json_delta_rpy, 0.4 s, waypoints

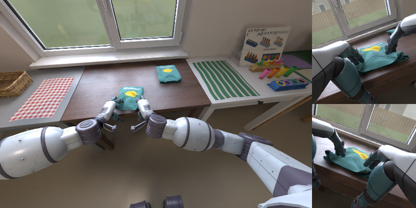R 626 42 1, 42 28 -86, 90 0 43, 105, tips 22 -5 153, 30 121 155, 6 122 155. L 640 160 1, 41 -30 -86, -90 1 -43, 105, tips 21 5 153, 30 -121 154, 6 -121 154. Base. Head -8 52. Camera 228 -11 563, 61 -9 -79, -14 -99 0

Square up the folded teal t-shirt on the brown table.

{"right": {"position": {"x": 0.0, "y": 0.1, "z": -2.0}, "rotation": {"roll": 0.0, "pitch": 0.1, "yaw": 0.0}, "grip": 0.88, "thumb": {"thumb_x": 0.1, "thumb_y": 0.8, "thumb_z": 0.0}, "index": {"index_x": -0.1, "index_y": -0.7, "index_z": 0.0}, "middle": {"middle_x": -0.3, "middle_y": -0.6, "middle_z": 0.1}}, "left": {"position": {"x": 0.1, "y": 0.0, "z": -0.5}, "rotation": {"roll": 0.0, "pitch": 0.1, "yaw": 0.0}, "grip": 0.88, "thumb": {"thumb_x": 0.1, "thumb_y": 0.4, "thumb_z": -0.1}, "index": {"index_x": -0.1, "index_y": 0.1, "index_z": 0.0}, "middle": {"middle_x": -0.9, "middle_y": 1.4, "middle_z": 0.1}}, "base": {"forward": 0.3, "left": 0.3, "turn_left": 0.0}, "head": {"pan": -0.1, "tilt": 0.0}}
